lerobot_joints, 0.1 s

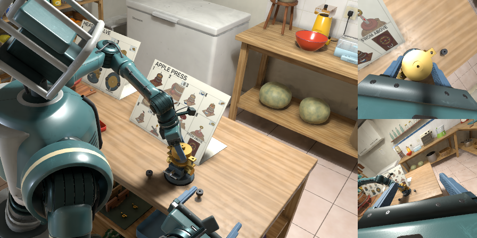R joints -10 29 62 138 -78 82 -7, 328 -343 357, 81 56 -18, 50 -82 -28, 110. L joints 88 43 -104 114 62 -62 -122, 481 126 126, 38 -15 -91, -36 -93 0, 71. Torso joints 405. Base. Camera 3 -795 949, 37 75 -55, 92 -39 8
{"right_j1.pos": -10.4, "right_j2.pos": 29.0, "right_j3.pos": 62.5, "right_j4.pos": 138.2, "right_j5.pos": -77.7, "right_j6.pos": 81.9, "right_j7.pos": -7.0, "right_grip.pos": 100, "left_j1.pos": 88.3, "left_j2.pos": 43.1, "left_j3.pos": -104.1, "left_j4.pos": 113.6, "left_j5.pos": 61.6, "left_j6.pos": -62.1, "left_j7.pos": -122.2, "left_grip.pos": 65, "t1.pos": 404.9, "forward.pos": 0.0, "left.pos": 0.0, "turn_left.pos": 0.0}

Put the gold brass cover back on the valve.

{"right_j1.pos": -10.4, "right_j2.pos": 29.0, "right_j3.pos": 62.5, "right_j4.pos": 138.2, "right_j5.pos": -77.7, "right_j6.pos": 81.9, "right_j7.pos": -7.1, "right_grip.pos": 100, "left_j1.pos": 87.7, "left_j2.pos": 43.0, "left_j3.pos": -104.3, "left_j4.pos": 113.3, "left_j5.pos": 60.9, "left_j6.pos": -61.7, "left_j7.pos": -122.1, "left_grip.pos": 56, "t1.pos": 405.0, "forward.pos": -0.1, "left.pos": -0.1, "turn_left.pos": 0.0}
